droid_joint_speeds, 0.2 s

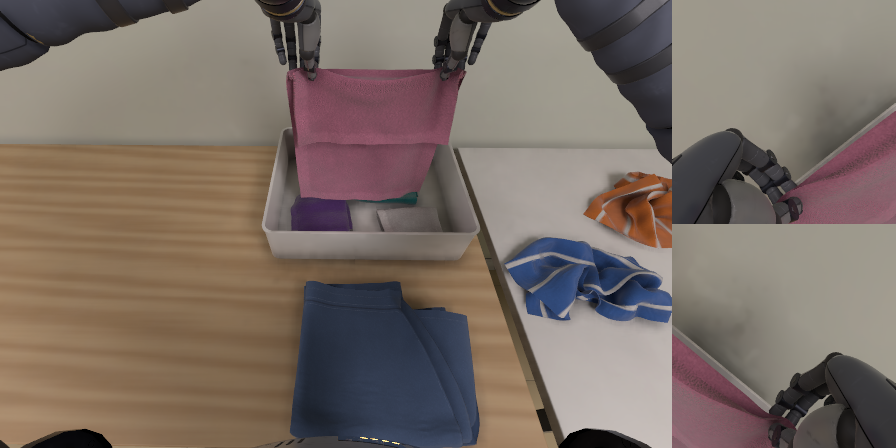R joints 86 39 -56 99 56 -93 44, 613 -178 1162, 12 0 -99, 99 8 12, 2, tips 16 43 123, 22 60 126, 4 60 126, -13 54 122, -27 55 109. L joints 110 25 -90 93 68 -79 66, 612 42 1163, 12 0 -99, -99 8 -12, 2, tips 19 -43 123, 21 -61 126, 4 -59 125, -13 -53 122, -28 -54 109. Torso joints 691. Base. Head 0 53. Camera 125 0 1395, 61 0 -80, 0 -100 0

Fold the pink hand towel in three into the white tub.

[0.00, 0.00, 0.00, 0.00, 0.00, 0.00, 0.00, 1.00, 0.000, 0.000, 0.000, 0.000, 0.000, 0.000, 0.000, 0.000, 0.000, 0.000, 0.000, 0.000, 0.000, 0.000, 0.000, 0.00, 0.00, 0.00, 0.00, 0.00, 0.00, 0.00, 1.00, 0.000, 0.000, 0.000, 0.000, 0.000, 0.000, 0.000, 0.000, 0.000, 0.000, 0.000, 0.000, 0.000, 0.000, 0.000, 0.000, 0.000, 0.000, 0.00, 0.00, 0.00]
